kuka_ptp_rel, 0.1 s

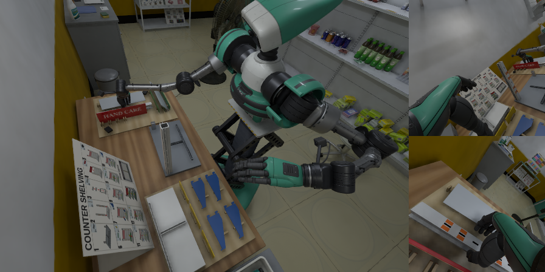R joints 51 12 13 45 -32 -82 75, 591 -470 780, 1 8 -100, -1 -100 -8, 47, tips 15 16 124, 21 77 125, 4 78 125, -13 79 122, -28 80 109. L joints 115 138 -94 136 135 -55 -41, 303 346 1097, 35 -40 -85, -75 43 -51, 96, tips 15 12 123, 21 -106 124, 4 -106 125, -13 -107 122, -28 -104 102. Torso joints 265. Base. Camera 596 524 1582, -35 -56 -75, -90 43 9

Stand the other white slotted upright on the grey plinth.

R: PTP_REL {A1 -0.05, A2 -0.02, A3 0.00, A4 -0.01, A5 -0.01, A6 0.05, A7 0.05}
R: GRIP(47.1)
